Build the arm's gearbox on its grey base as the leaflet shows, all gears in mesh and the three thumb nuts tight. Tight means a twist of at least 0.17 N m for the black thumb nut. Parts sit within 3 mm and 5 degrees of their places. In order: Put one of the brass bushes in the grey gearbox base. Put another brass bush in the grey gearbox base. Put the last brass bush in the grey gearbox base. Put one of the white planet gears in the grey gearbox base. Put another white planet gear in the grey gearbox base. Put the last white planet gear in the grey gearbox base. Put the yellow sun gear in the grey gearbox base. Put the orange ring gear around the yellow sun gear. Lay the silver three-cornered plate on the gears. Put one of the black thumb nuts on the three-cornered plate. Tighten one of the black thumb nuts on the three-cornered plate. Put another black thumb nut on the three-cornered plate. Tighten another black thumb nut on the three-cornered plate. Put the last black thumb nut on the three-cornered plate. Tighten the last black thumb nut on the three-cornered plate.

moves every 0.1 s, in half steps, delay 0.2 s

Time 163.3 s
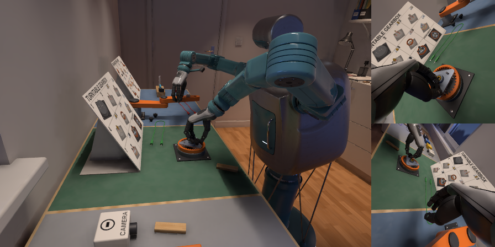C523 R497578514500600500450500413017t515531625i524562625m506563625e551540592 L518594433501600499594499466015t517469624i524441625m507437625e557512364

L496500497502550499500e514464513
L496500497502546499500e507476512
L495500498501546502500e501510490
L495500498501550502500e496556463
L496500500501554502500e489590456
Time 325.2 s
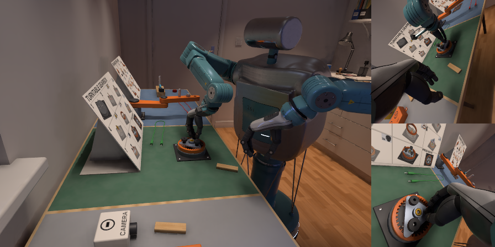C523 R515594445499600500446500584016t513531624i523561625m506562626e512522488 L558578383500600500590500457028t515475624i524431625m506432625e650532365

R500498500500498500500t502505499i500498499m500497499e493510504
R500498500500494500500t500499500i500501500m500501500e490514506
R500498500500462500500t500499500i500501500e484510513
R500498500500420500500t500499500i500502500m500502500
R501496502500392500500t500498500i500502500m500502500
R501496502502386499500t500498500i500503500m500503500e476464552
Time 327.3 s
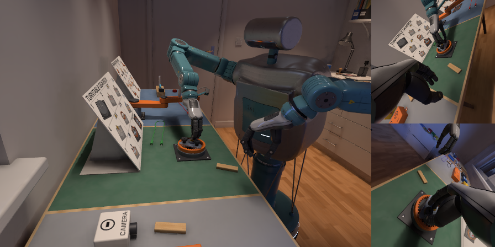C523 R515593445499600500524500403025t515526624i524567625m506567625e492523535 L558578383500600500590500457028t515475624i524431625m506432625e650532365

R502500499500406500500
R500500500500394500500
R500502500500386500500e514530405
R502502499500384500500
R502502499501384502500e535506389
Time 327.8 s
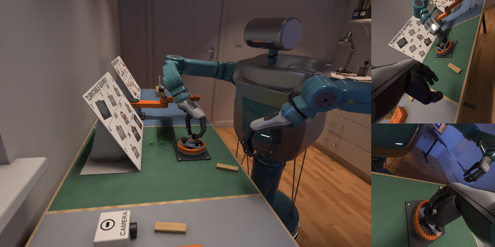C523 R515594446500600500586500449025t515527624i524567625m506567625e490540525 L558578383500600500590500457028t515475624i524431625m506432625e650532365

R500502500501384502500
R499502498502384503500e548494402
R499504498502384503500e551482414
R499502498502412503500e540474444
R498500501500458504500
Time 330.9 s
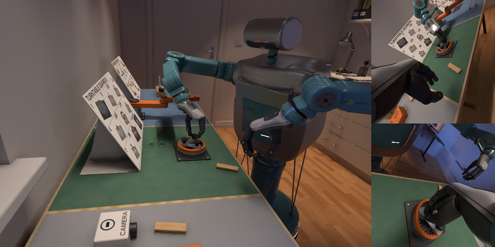C523 R515594445500600500578499437015t511532623i524563625m506562625e490535528 L558578383500600500590500457028t515475624i524431625m506432625e650532365

R501500502500430500500t501498500i500502500m500502500e507520443
R501500502500404500500t501498500i500503500m500502500
R502500499500396500500t501498500i500502500m500502500
R500502500501396502500e532510402
R500504500501396502500i500499500
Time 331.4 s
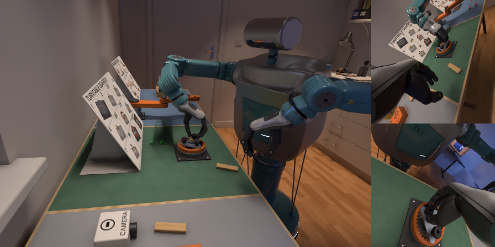C523 R515594446500600499599500485021t510529624i524566625m506564625e492538518 L558578383500600500590500457028t515475624i524431625m506432625e650532365

R500502500501422502500t501499500m500501500
R500502500503462501500t503499500i500501500
Ri500501500
Rt503499500m500501500
R500500500t502499501m500501501
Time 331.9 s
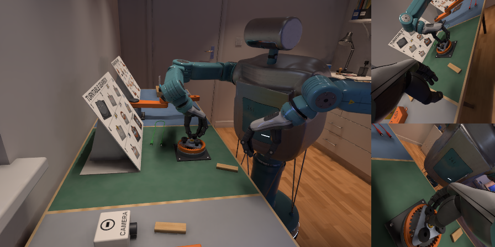C523 R515595446500600500588500547023t512527624i524566625m506566625e499541500 L558578383500600500590500457028t515475624i524431625m506432625e650532365

Rt502502501i500498500m500498501
Rt501504500i500496500m500496500
Rt501505500i500496500m500495500
Rt500505500i500496500m500495500
Rt500499500i500496500m501500500
Rt501506498i499498499m500497498
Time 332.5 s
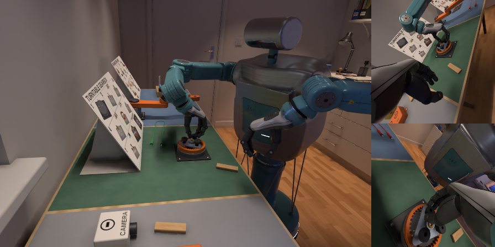C523 R515595446500600500588500547018t515529625i524563625m506563626e499541499 L558578383500600500590500457028t515475624i524431625m506432625e650532365

Rt502518494i499493497m499491496
Rt503526491i498490496m499488495
R500500500500504500500t502521493i499491497m499490496
R501498502500524500500e490492519
R501500502500546500500
R501500502498556501500t503522492i498491497m500489495
R502498499497558499500t505523492
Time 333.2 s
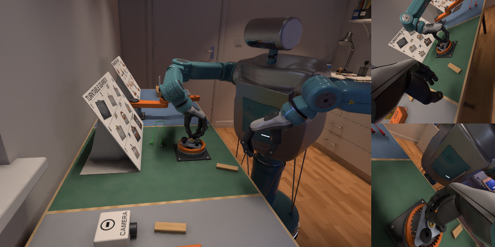C523 R515595446500600500593500537015t514531624i524561625m506562625e498540501 L558578383500600500590500457028t515475624i524431625m506432625e650532365

R502498499499554498500t507525491i498491497m500487494e482494549
R501500497499550498500t509527490i498490497m499485494
R501498497500544500500t510526490i498491497m499486494
R502498499500540500500t511525490i497492497
R502500499500540500500t511524491
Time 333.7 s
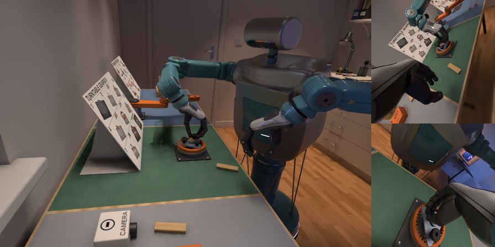C523 R515595446500600500599500489014t510532624i525559624m507563625e493539513 L558578383500600500590500457028t515475624i524431625m506432625e650532365

R501500497500538500500t512523491i497493497m498487494e493486533
R501498497500536500500t512523492
R501498497498532501500t513522492m499487495
R499500498497530499500t512523492m500488495
R498498497497528499500t509524491
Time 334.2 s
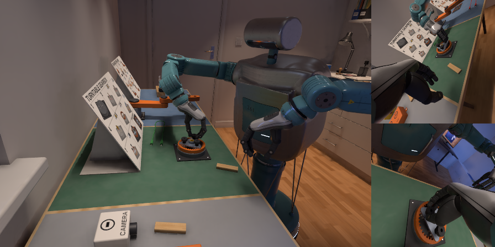C523 R515595446500600501591500458015t513531624i524560624m506562625e491537522 L558578383500600500590500457028t515475624i524431625m506432625e650532365

R499500498500528500500
R499500498500526500500
R499500498500524500500
R501498497500520500500
R499498498500518500500e501484511
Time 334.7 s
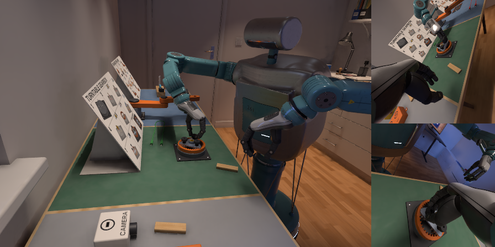C523 R515595446500600500578500437015t512531624i523560624m507562625e490536528 L558578383500600500590500457028t515475624i524431625m506432625e650532365

R499500498500516500500
hold
Rt512524491m499487494
hold
hold
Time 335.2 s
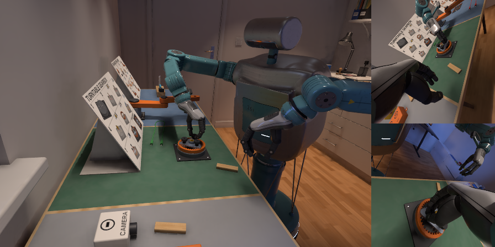C523 R515595446501600500570499429015t511531624i523560624m507563625e490533530 L558578383500600500590500457028t515475624i524431625m506432625e650532365

Rt510517494i499494498m499491496
Rt503505499i500498500m500497499
Rt500499500i500501500m500501500
Rt500499500i500502500m500501500
R499500498t501499500i499503500m500502500
Rt501498500i499503500m500502500
R500500500501500502500t502496500i500505500m500504500
Rt504496500i500505500
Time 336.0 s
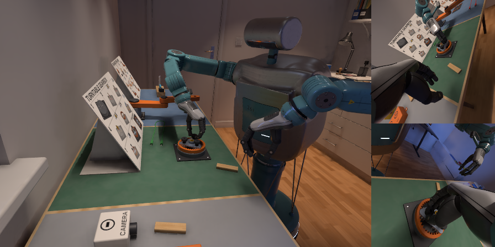C523 R515595445501600500570499428020t510528624i523563625m507565625e490533530 L558578383500600500590500457028t515475624i524431625m506432625e650532365

Rt503498501
Ri500501501
Rt501501500i500500501
hold
R500496500
R500486500
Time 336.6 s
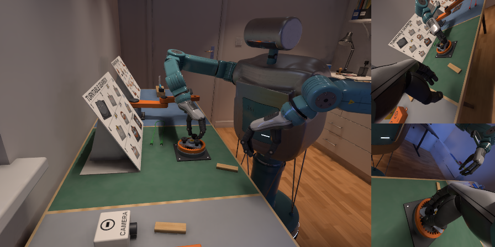C523 R515595446500600500570500428028t514525624i523568626m507568625e490533530 L558578383500600500590500457028t515475624i524431625m506432625e650532365

R496472505500502500500i500501500
R482460526500512500500
R469456547500524500500
R459466562500530500500e507476587
R456480565500534500500e512482587
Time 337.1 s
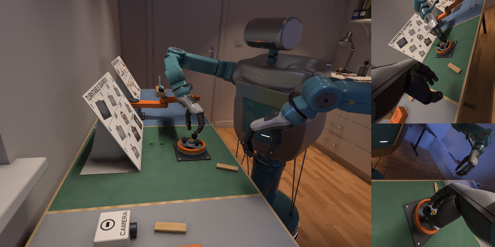C523 R512587450500600500563500423028t515526624i523569626m507568625e491529538 L558578383500600500590500457028t515475624i524431625m506432625e650532365

R455486566500534500500e515490585
R456486568500534500500e519498583
R457486567500534500500e521502580
R456486565500534500500e524506576
R455486564502534499500e529508573
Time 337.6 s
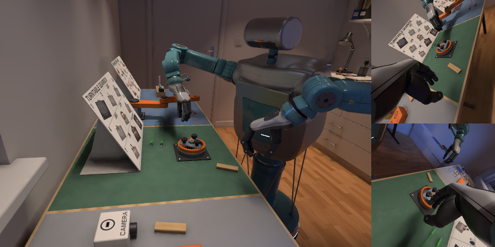C523 R501583466500600499540500408028t515526624i523569626m507568625e494527556 L558578383500600500590500457028t515475624i524431625m506432625e650532365

R456486565502534499500e530510566
R456484568502530499500
R457484563500524500500
R474490540
hold
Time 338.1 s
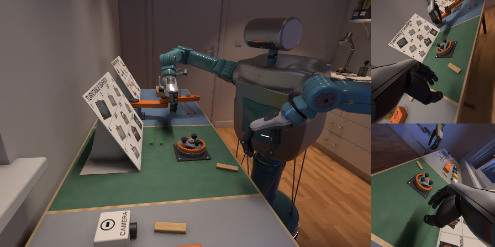C523 R490579484500600500511500401028t515526624i523569626m507568625e501530575 L558578383500600500590500457028t515475624i524431625m506432625e650532365

R498500501
hold
R500500500
hold
hold
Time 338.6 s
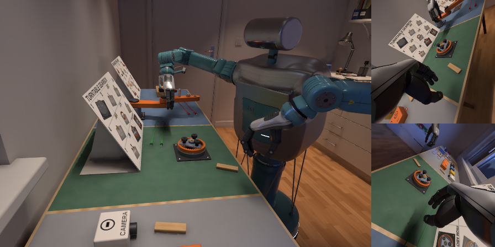C523 R487578487500600500508500400028t515526624i523569626m507568625e503532579 L558578383500600500590500457028t515475624i524431625m506432625e650532365

hold
hold
hold
hold
hold
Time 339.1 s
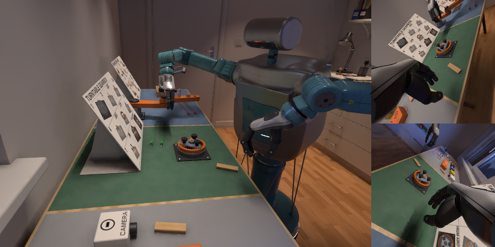C523 R487578487500600500508500400028t515526624i523569626m507568625e503532579 L558578383500600500590500457028t515475624i524431625m506432625e650532365

done
